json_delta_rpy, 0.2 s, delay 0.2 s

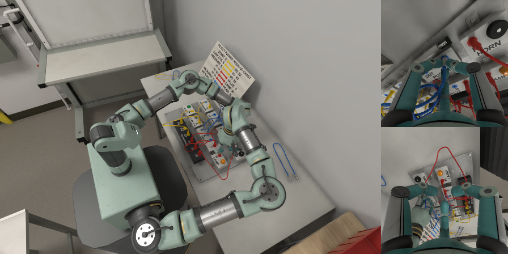R 448 2 223, 0 0 -100, -68 73 0, 29, tips 0 -23 132, 19 11 133, -20 11 133. L 591 126 63, -1 4 -100, -11 -99 -4, 7, tips 0 11 145, 9 -7 145, -11 -5 146. Base. Camera 112 -344 1044, 24 52 -82, 91 -42 0

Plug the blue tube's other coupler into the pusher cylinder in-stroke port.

{"left": {"grip": 0.03, "middle": {"middle_x": 0.6, "middle_y": 0.3, "middle_z": -1.0}}}
